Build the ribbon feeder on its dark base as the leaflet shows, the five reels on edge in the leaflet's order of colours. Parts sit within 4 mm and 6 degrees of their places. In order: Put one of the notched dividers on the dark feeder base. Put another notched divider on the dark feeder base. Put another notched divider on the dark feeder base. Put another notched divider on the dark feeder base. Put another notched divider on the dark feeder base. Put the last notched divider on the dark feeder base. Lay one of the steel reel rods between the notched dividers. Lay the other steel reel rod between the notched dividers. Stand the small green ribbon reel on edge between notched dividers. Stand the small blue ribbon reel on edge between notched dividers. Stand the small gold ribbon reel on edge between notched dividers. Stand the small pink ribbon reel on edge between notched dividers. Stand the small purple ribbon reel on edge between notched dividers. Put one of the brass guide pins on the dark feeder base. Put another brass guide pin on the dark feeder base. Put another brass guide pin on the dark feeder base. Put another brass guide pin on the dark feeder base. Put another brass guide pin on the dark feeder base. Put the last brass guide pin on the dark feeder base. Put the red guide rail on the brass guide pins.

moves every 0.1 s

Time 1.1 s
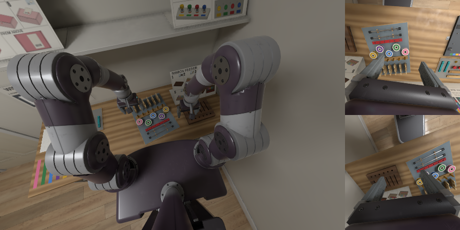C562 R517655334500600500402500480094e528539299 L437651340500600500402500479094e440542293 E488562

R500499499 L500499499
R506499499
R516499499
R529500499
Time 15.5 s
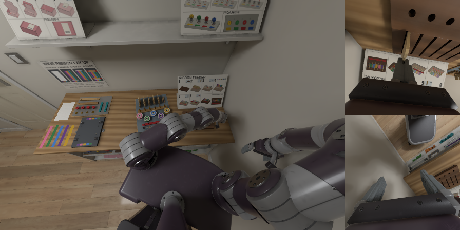C559 R598656285500600500407500536094e568540261 L572708383496577564400500495005e528619319 E521559

L499497504499499499500
L500496507498499499500
L500498505
hold
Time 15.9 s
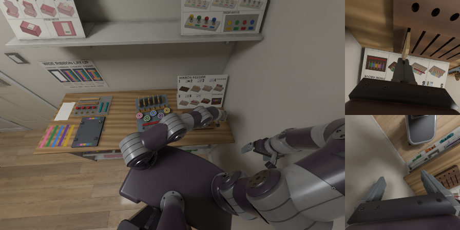C559 R598656285500600500407500536094e568540261 L572707385496578563400500494005e528620320 E521559

hold
hold
L498502499
L499506499
L499507500
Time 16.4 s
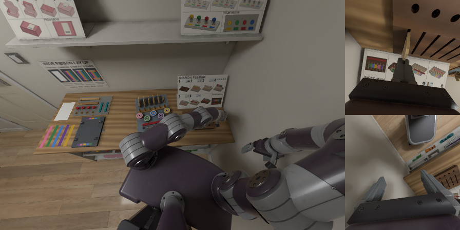C559 R598656285500600500407500536094e568540261 L572709385496578563400500494005e528622320 E521559

L499507500
L499508499
L498509499
L498505500
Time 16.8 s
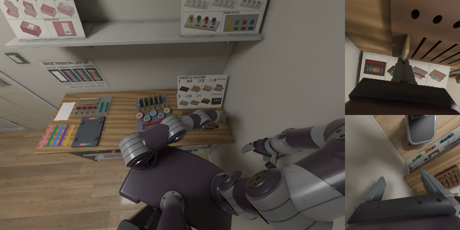C559 R598656285500600500407500536094e568540262 L572713385496578563400500494005e527626320 E521559

hold
L499499499
hold
L499499499500500500519
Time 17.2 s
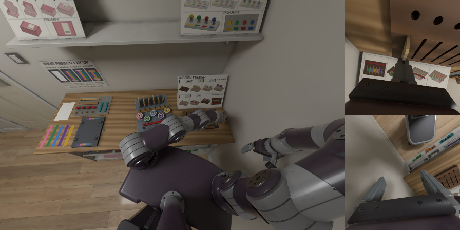C559 R598656285500600500407500536094e568540261 L572713385496578563400500494005e527627320 E521559

hold
hold
hold
L498497500
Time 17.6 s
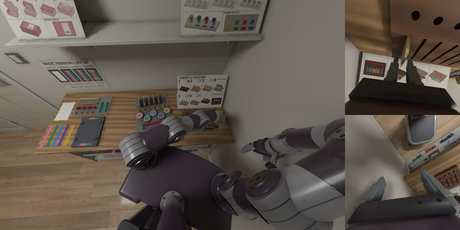C559 R598656285500600500407500536094e568540261 L572713385496578563400500494024e527627320 E521559

L498487500
L498475499
L494467499499499500500
L485466500497499500500
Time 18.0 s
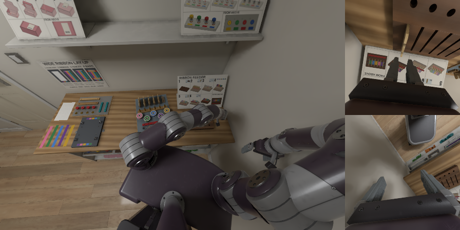C559 R598656285500600500407500536094e568540262 L570703385496578562400500493024e527616320 E521559

L468478501493499499500
L452491502489499499500
L444498502486498499500
L444500502486498499500
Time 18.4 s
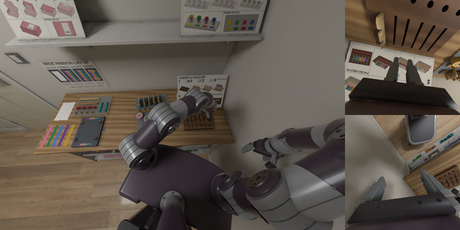C559 R598656285500600500407500536094e569540261 L550699386497588548400501492024e519598327 E521559

L445501503487498499500
L445501503488498500500
L445500505489497500500
L445500508491497499500
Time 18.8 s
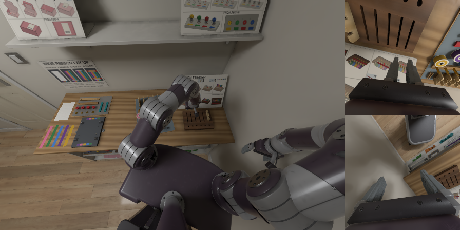C559 R599656285500600500407500536094e569540261 L527700389497595533401501489024e506589337 E521559

L445500511492498499500
L446499512493498500500
L447500514495498500500
L449500517496498500500
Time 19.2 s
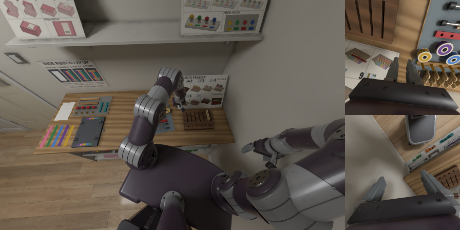C559 R599655285500600500407500536094e569540261 L503700395498597523401501486024e492585346 E521559

L450499520498498500500
L450499523500498500500
L452499528501497501500
L454499531502497502500
